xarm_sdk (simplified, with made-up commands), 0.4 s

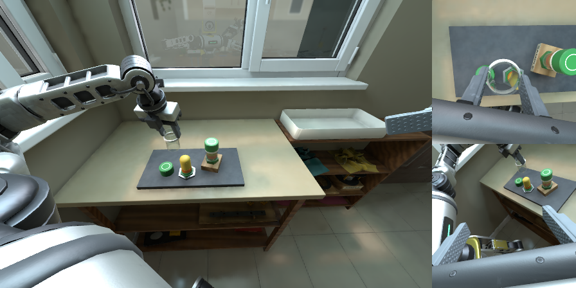R 277 -58 399, -1 86 -52, 98 -10 -19, 110. L 382 379 193, 31 11 -94, 31 -95 -1, 46. Camera 114 43 470, 67 39 -63, 51 -86 0
right.set_servo_cartesian([277.1, -58.2, 398.8, -160.2, -56.6, 67.5])
right.set_gripper_position(850)
left.set_servo_cartesian([381.6, 379.2, 192.7, -179.5, -19.1, 18.1])
left.set_gripper_position(353)

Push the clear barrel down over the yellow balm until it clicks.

right.set_servo_cartesian([276.9, -58.3, 398.3, -160.3, -56.6, 67.6])
left.set_servo_cartesian([378.5, 332.1, 192.8, -179.6, -18.9, 18.0])
left.set_gripper_position(323)
